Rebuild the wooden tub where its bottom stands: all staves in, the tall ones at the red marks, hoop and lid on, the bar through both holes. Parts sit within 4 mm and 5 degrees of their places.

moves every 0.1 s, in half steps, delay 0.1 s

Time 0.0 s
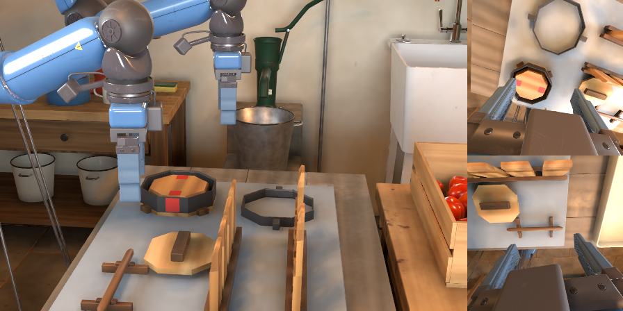C519 R464590490500600500507500400094e395557523 L497590584500600500507500400094e425548615

hold
B499501504
B495502516
B491503532
B486505547
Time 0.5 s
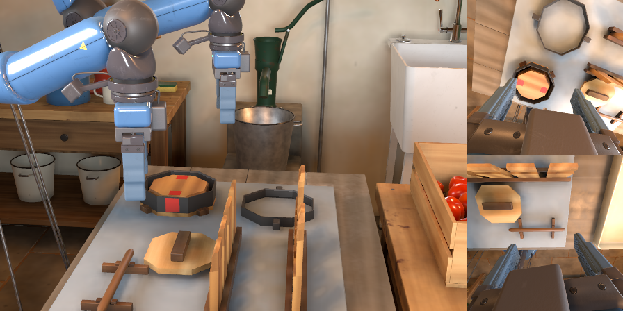C519 R465591493500600500510500400094e395557524 L496591588500600500510500400094e424548616

B483506558
B481507565
B480507568
B480507568
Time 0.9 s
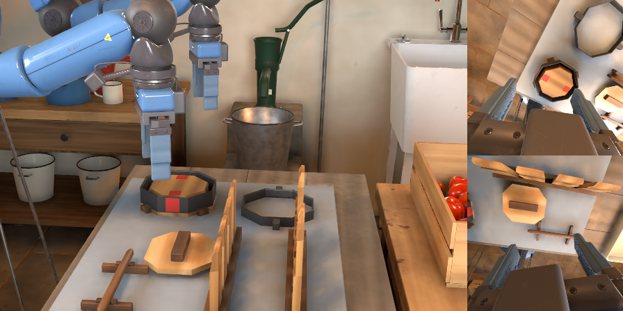C519 R470590514500600500528500404094e397557530 L483590612500600500528500404094e409548626

B481506564
B484505556
B487504545
B492503531
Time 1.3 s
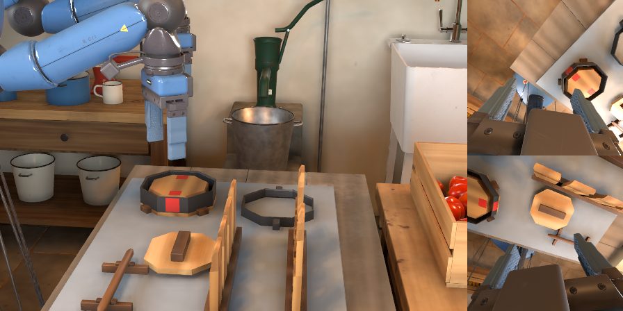C519 R472590534500600500545500411094e396557537 L466590634500600500545500411094e390548634

B496502515
hold
hold
hold
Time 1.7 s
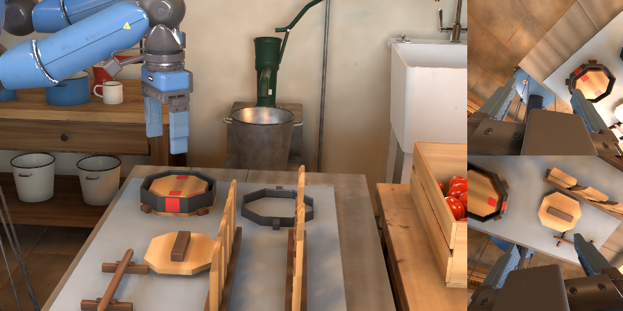C519 R472590539500600500549500413094e396557540 L462590638500600500549500413094e384548635

hold
hold
hold
R498504500e500506500 L498506500e500506500
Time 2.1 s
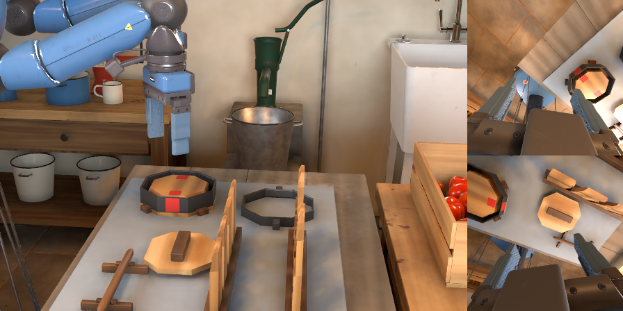C519 R472590539500600500549500413094e396557540 L462590638500600500549500413094e384548635

R500518500e500518500 L500518500e500518500
R502528500e500528500 L502526500e500528500
R502524500e500526500 L502524500e500526500
R500510500
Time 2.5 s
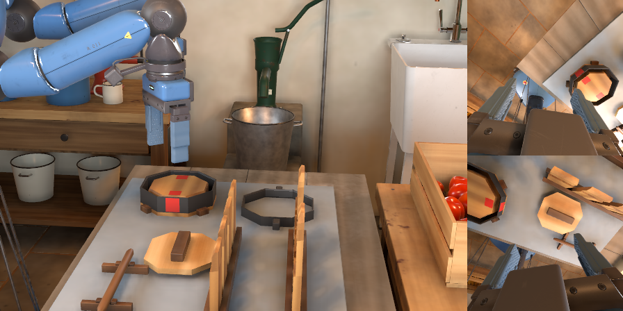C519 R472595539500600500549500413094e396560540 L462595638500600500549500413094e384552635

hold
hold
hold
hold
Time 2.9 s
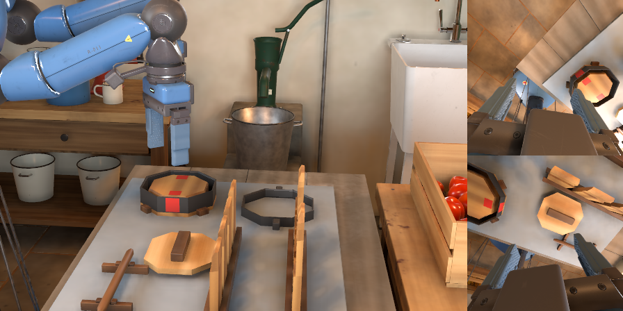C519 R472595539500600500549500413094e396562540 L462595638500600500549500413094e384553635

E498500
E481500
E452500
E423500
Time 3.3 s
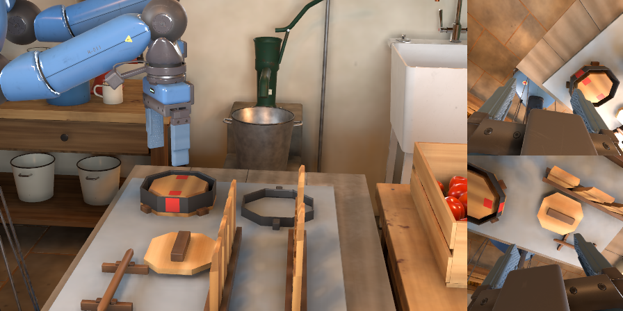C519 R472595539500600500549500413094e396562540 L462595638500600500549500413094e384553635

E408500
E415500
E442500
hold
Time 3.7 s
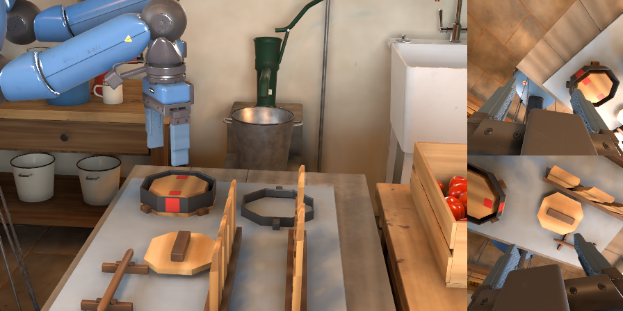C519 R472595539500600500549500413094e396562540 L462595638500600500549500413094e384553635

hold
hold
hold
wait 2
R515504500500486500500 L498500515500496500500
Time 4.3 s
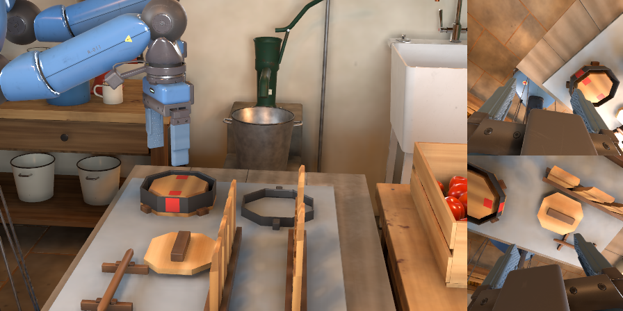C519 R472595539500600500549500413094e396562540 L462595638500600500549500413094e384553635

R534510501500466500460 L497500532500492500500
R561520501500440500460 L494500560500486500500
R584528501500420500460 L491500584500480500500
R596530500500410500500 L483500601500474500500
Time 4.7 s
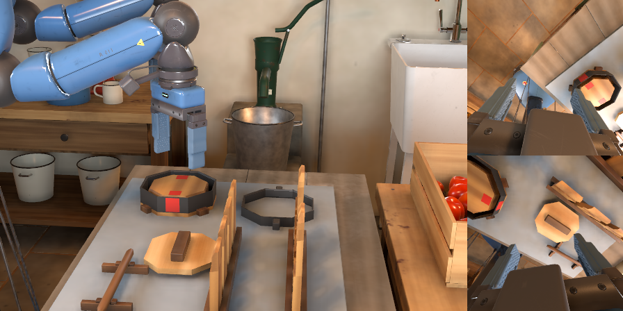C519 R479598539500600500569500428094e402562540 L461595645500600500554500416094e384553638

R591528499499412498460 L479500608500472500500
R568520499499432498460 L475500603500474500500
R542512501499456498473 L474500591500478500500
R519504501499478498500 L477498565502484499500
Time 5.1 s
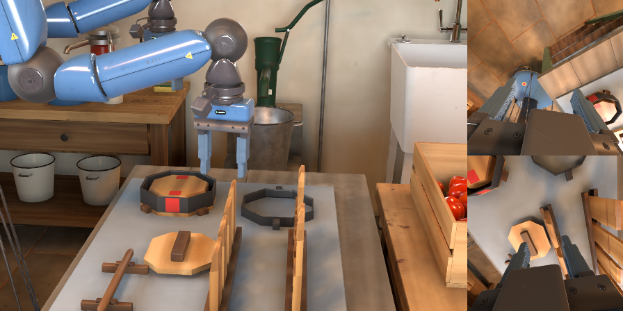C519 R498604539500600500598500481054e419559539 L457596667500600499569499428094e382553645

L484498540502490499500
L492498517
L497500505501498502500
hold
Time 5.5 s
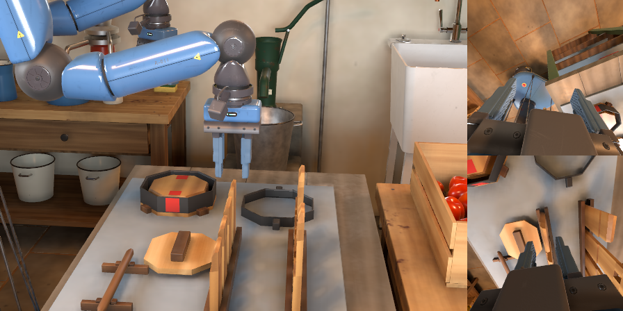C519 R500604539500600500600500491036e421559540 L454595678500600500575499434094e381553648

hold
hold
hold
R498512499
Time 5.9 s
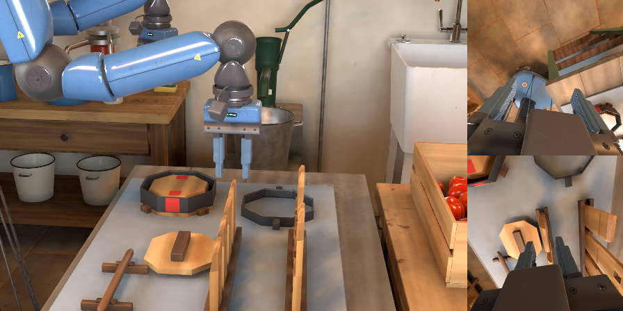C519 R500605539500600500600500490036e421559540 L454596678500600500576500435094e381553648

R499526498 L499498498
R499536498501500502500
R500540500501498502464
R500530500
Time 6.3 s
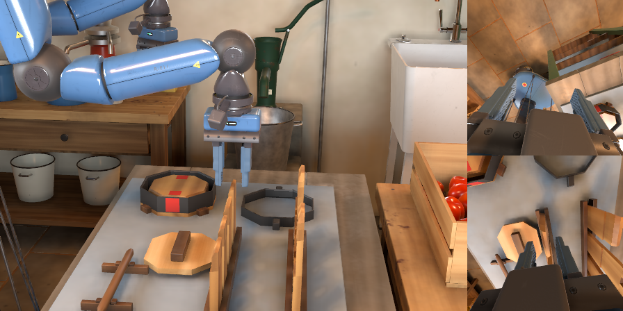C519 R500610539500600500600500490036e421559539 L454595677500600500576500435094e381553648

R500516500
hold
hold
hold
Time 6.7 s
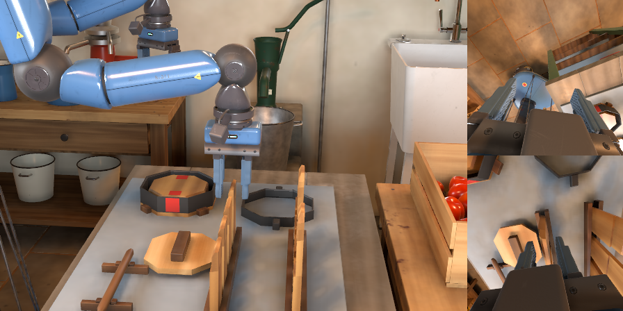C519 R500614539499600500600501491036e421559539 L454595677500600500576500434094e381553648

R500500500
hold
hold
hold
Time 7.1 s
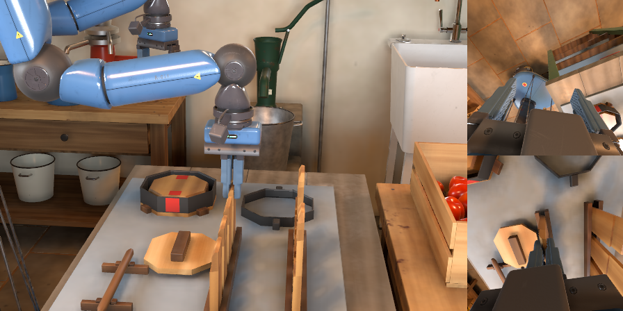C519 R500614539499600500600501491008e421559539 L454595677500600500576500435094e381553648

hold
R500488500
R500472500
R498456501
R497446503500502500500
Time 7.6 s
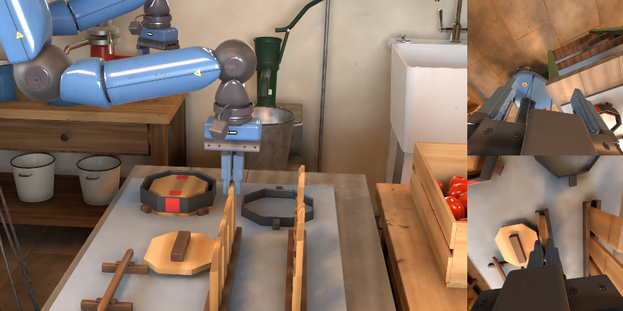C519 R500611539500600500600500491008e421559539 L454595677500600500576500435094e381553648

R488454518500508500500
R477470538500514500500
R460486565500522500500
R447494590500530500500
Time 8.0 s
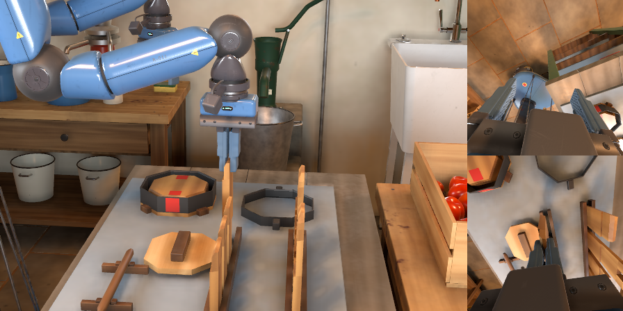C519 R498602543500600500599500485008e419559540 L454595677500600500576500435094e381553648

R438498603500534500500
R437500606502536499500
R435500608502538501500
R435500608502538501500
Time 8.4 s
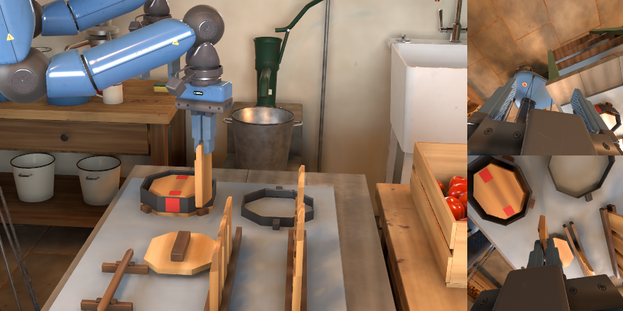C519 R485601564501600499592499462008e410561543 L454595678500600500576500435094e381553648

R437500607502538499500
R437500607502538499500
R439498605501536502500
R444498595501532502500
